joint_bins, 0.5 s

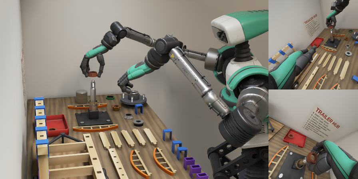R joints 108 20 -72 65 63 -81 38, 691 -75 1073, 2 1 -100, 100 8 2, 37, tips 15 22 124, 21 75 125, 3 73 125, -12 68 122, -28 70 109. L joints 83 73 -35 112 96 -88 29, 472 263 1114, -7 -26 -96, -97 25 0, 0, tips 64 -96 80, 23 -80 105, 5 -84 111, -13 -78 106, -31 -69 91. Torso joints 191. Base. Camera 423 1559 1541, 5 -95 -31, -100 -6 2

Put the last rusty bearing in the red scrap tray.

137 122 132 117 131 121 121 57 128 127 128 128 128 128 128 128 128 128 128 128 128 128 128 128 128 128 128 128 128 128 0 128 128 128 128 128 128 128 128 128 128 128 128 128 128 128 128 128 128 128
